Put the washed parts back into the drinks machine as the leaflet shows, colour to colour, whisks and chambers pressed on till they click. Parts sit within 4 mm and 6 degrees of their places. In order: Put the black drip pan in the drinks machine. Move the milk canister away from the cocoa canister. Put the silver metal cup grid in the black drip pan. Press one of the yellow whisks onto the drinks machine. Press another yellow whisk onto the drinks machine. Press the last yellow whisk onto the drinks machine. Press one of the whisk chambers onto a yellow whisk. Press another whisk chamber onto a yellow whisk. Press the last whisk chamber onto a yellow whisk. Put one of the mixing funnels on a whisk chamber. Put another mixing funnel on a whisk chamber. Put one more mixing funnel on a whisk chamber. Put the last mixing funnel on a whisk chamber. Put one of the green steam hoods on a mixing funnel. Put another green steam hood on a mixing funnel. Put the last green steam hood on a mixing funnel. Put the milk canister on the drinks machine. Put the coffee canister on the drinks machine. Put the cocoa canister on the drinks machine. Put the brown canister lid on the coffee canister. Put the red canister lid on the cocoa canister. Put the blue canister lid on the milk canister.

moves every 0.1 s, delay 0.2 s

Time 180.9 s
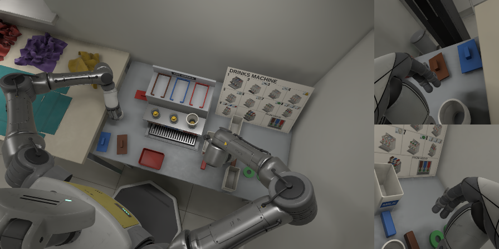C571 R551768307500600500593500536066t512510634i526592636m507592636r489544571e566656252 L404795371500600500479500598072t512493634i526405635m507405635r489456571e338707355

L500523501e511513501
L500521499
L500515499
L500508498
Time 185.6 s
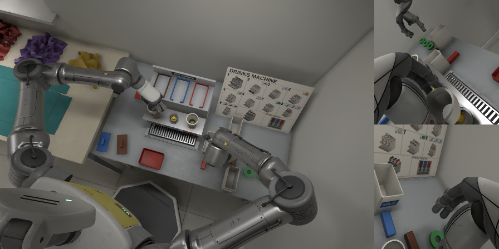C571 R551768307500600500593500536066t512510634i526592636m507592636r489544571e566656252 L462756359500600500415500552051t513483634i526415635m507415635r489454560e355698365

L500507498500500501500t500485498
L500509498t500485498
L500507499t500485498
L500505499t500485498
L500505499t500485498
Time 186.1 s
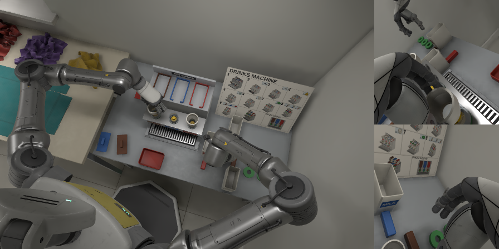C571 R551768307500600500593500536066t512510634i526592636m507592636r489544571e566656252 L462759359499600500415499552051t513483634i526415635m507415635r489454560e356700364

L500505499t500485498e503501501
L499505499t500485498
L499503499t500485498
R500499499 L500501499t500485498
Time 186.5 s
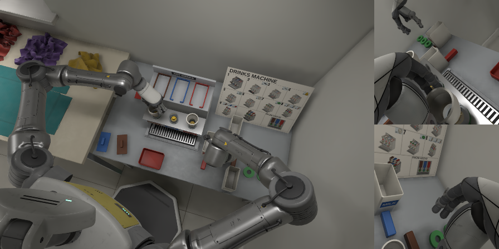C571 R551768307500600500593500536066t512510634i526592636m507592636r489544571e566656252 L462761359499600500415499552051t513483634i526415635m507415635r489454560e356701364

Lt500485498m500507499
Lt500485498
Lt500485498
R503499497 Lt500492499i500504500m500503500
R509498492 Lt500499500i500500501m500500499
R518496486 Lt500501500i500499500m500499500
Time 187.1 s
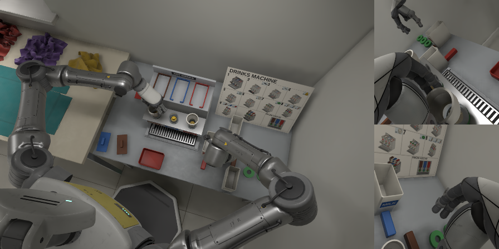C571 R551768307500600500593500536066t512510634i526592636m507592636r489544571e567656251 L462762359499600500415499552051t513483634i526416635m507415635r489454560e356701364

R526495481
R533494477 Lt500501500i500499499m500499500
R538493473e510490462 Lt500501500m500499500
R539493472e509490460 L500494498t499505500i500495500m500495500
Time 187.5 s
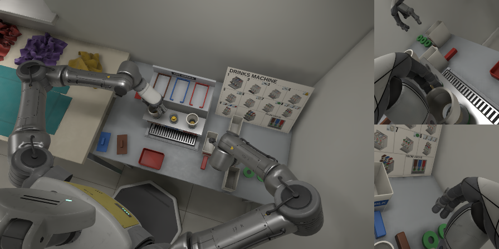C571 R559767301500600500593500536066t512510634i526592636m507592636r489544571e570653241 L462762359499600500415499552055t513485634i526414635m507414635r489454560e356701364

R538493474e507492463 L500486499t499509499i499492500m500492500r500502505
R533494476e505494468 L500477499t499508500r500501506
R528495480500500500500e503496474 L501470499500499500500t499504500i500496500r500501506
R521496485 L511474493500497500500r500501506
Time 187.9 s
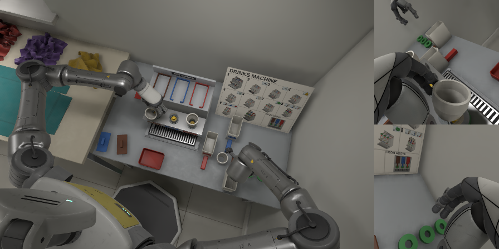C571 R575764290500600500593500536066t512510634i526592636m507592636r489544571e573649225 L462759359499600500415499552068t512491634i526408635m507408635r489455563e356698365

R516497489 L527486483500495500500
R510498493e502504489 L541497474500493500500r500501503
L548501471500492500500
R501499498 L550501470500491499500r500500501
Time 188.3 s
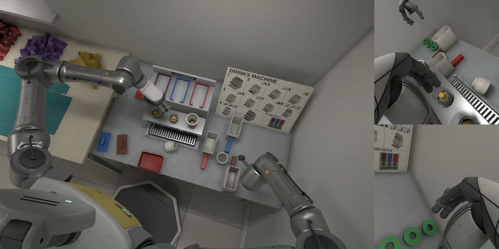C571 R583763285500600500593500536066t512510634i526592636m507592636r489544571e574649217 L469751354499600500412499548072t511494634i526405635m507406635r489456570e364698367

L549501470500490499500
L548501470500489499500
L548502469501489499500
L549502470501489499500
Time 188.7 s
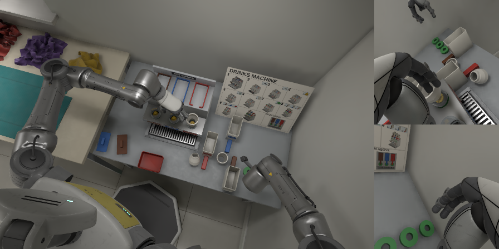C571 R585763284500600500593500536066t512510634i526592636m507592636r489544571e574649216 L490751343498600499407499536072t511494634i526405635m507406635r489456571e384705367

L549504470501488499500
L548505470500488499500
L548507470501488499500
L547509471501488499500
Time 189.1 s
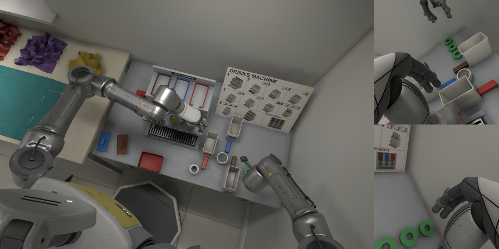C571 R585763284500600500593500536066t512510634i526592636m507592636r489544571e574649216 L510753330498600500402498520072t511494634i526405635m507406635r489456571e406713362

L547512471501489498500
L545518472500489498500
L542524474501489499500
L536533477501489499500
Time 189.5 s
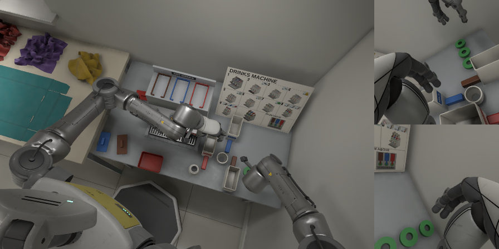C571 R585763284500600500593500536066t512510634i526592636m507592636r489544571e574649216 L528756320499600500400499506072t511494634i526405635m507406635r489456571e422718355

L529542481501490499500e526523466
L519549487501491499500e515525469
L510551494501492499500e506526473
L503548498500493498500e500526477
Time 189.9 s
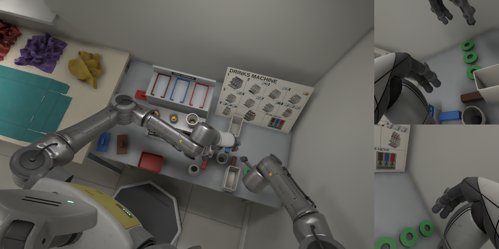C571 R585763284500600500593500536066t512510634i526592636m507592636r489544571e574649216 L545772310498600500401498489072t511494634i526405635m507406635r489456571e438728338

L499542500500494499500e498522482
L498533500500496499500e498516486
L498524500501498499500
L498514500
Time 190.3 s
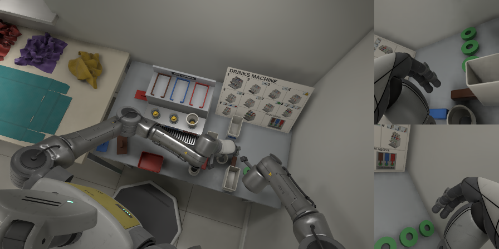C571 R584763284500600500593500536066t512510634i526592636m507592636r489544571e574650216 L547790309499600500402499480072t511494634i526405635m507406635r489456571e437737330

L498506500
L498501500
hold
hold
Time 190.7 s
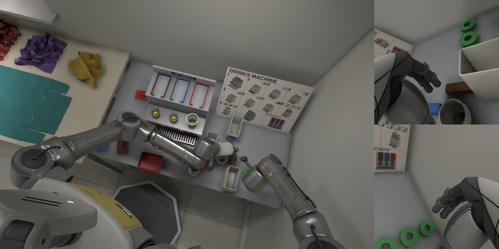C571 R585763284500600500593500536066t512510634i526592636m507592636r489544571e574649216 L547795309500600500402500479072t511494634i526405635m507406635r489456571e437739329

hold
hold
R497499500 L498499500
L497499500
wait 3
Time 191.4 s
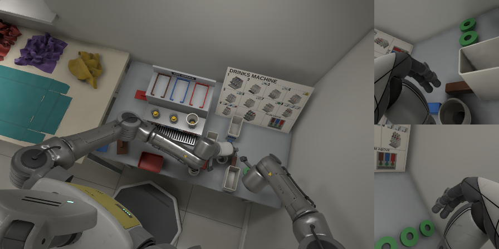C571 R584763284500600500593500536066t512510634i526592636m507592636r489544571e574650216 L546796309500600500402500479072t511494634i526405635m507406635r489456571e436739329

R499498500 L499506500500499500500
L499513500
L498520500
L498523499
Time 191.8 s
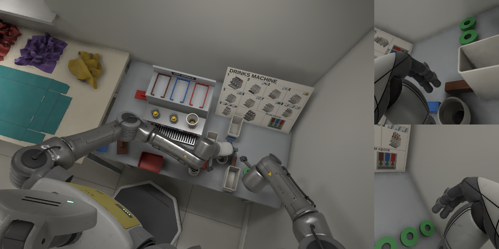C571 R584763284500600500593500536066t512510634i526592636m507592636r489544571e574649216 L546797309500600500402500478072t511494634i526405635m507406635r489456571e436739328

L498521499
L499515499
L499507500
L498502500
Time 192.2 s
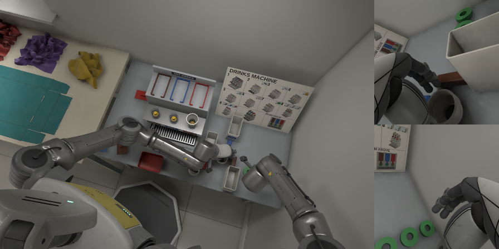C571 R584763284500600500593500536066t512510634i526592636m507592636r489544571e574649216 L546807309500600500402500478072t511494634i526405635m507406635r489456571e436743324

hold
hold
Lt500498500i500503500m500502500
L499499500499500500500t501495500i500506500m500505500
Lt501495500i500506500
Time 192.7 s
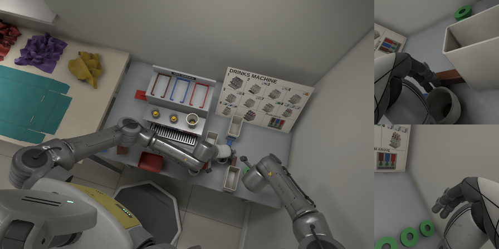C571 R584763284500600500593500536066t512510634i526592636m507592636r489544571e574649216 L546808309500600500402500478071t511493634i526406635m507406635r489456571e436744324

Lt501495500i500506500m500505500
Lt501495500i500505500m500505500
Lt501495500i500505500m500505500
Lt501496500i500505500m500505500
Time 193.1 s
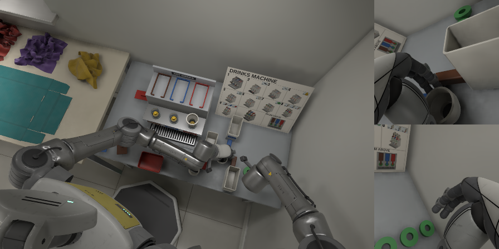C571 R584763284500600500593500536066t512510634i526592636m507592636r489544571e574649216 L546808309500600499402500478058t512487634i526414635m507412635r489456571e436744324

Lt500501500i499500500m500504500
Lt500499500i499500500m500500501
Lt500493500i500502500m500501500r500500499
Lt501487499i500506500m500504499r500500497
Lt501484498i500508499m500506498
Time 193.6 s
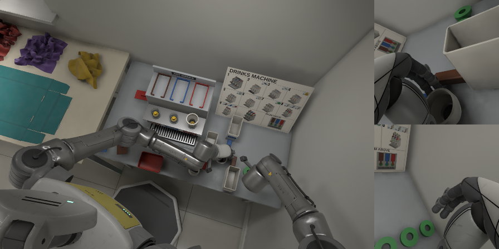C571 R584763284500600500593500536066t512510634i526592636m507592636r489544571e574649216 L546808309500600499402500478055t513486634i525416635m507416636r489456571e436744324

L499497500t501486498r500500497
L499490499t501485498i499509499m500508498r500500497
L498481499500501500500t501485498r500500497
L496469496500503500500t501485498r500499497e501487515
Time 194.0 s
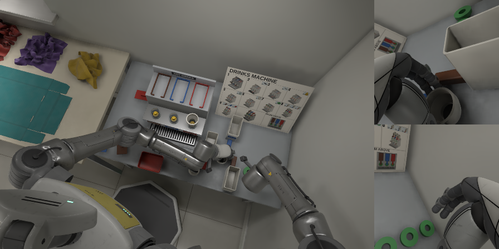C571 R584763284500600500593500536066t512510634i526592636m507592636r489544571e574649216 L546807309500600499402500478051t513484634i526416635m507416635r489456568e436743324

L493460492500506500500t501485498r500499497e500483520
L490454487500508500500t501485498r500499497e499481522
L488451484500510500500t501485498r500499497
L485448484500512500500t501485498
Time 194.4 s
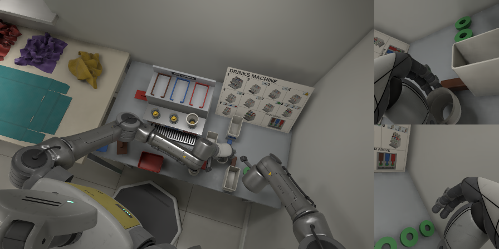C571 R584763284500600500593500536066t512510634i526592636m507592636r489544571e574649216 L545797307500600500402500482051t513484634i526417635m507416635r489455564e435739329

L482448484500513501500t501485498r500499498
L478449486500513501500t501485498
L475451489499514501500t501485498r500499499e494471525
L469455495499515500500t501485498e487471528
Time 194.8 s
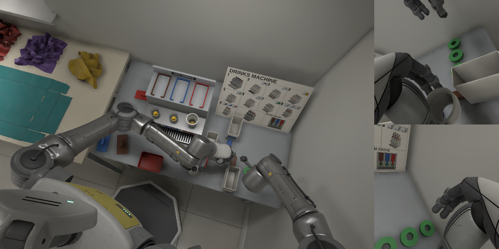C571 R584763284500600500593500536066t512510634i526592636m507592636r489544571e574649216 L540776301500600500400500497051t513484634i526417635m507416635r489454561e434731339

R498499500 L463459502499515500500t501485498
L457468511500515501500t501485498
L454476519500515501500t501485498
L453484525500515501500t501485498
